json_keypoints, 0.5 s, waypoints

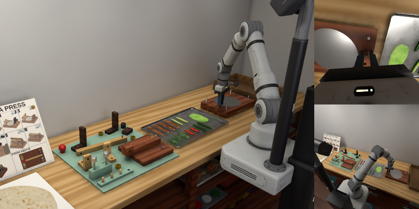R 519 -281 74, 0 -1 -100, -20 98 -1, 17. Base. Camera -606 1355 890, 66 -64 -40, -69 -73 4
{"arm": {"points": [519.6, -280.1, 194.2, 522.7, -298.7, 74.3, 515.6, -262.9, 74.1]}, "base": [0.0, 0.0, 0.000]}

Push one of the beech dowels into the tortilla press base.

{"arm": {"points": [518.8, -281.3, 208.2, 523.1, -300.7, 88.1, 515.2, -260.9, 88.3]}, "base": [0.6, 0.0, -0.001]}
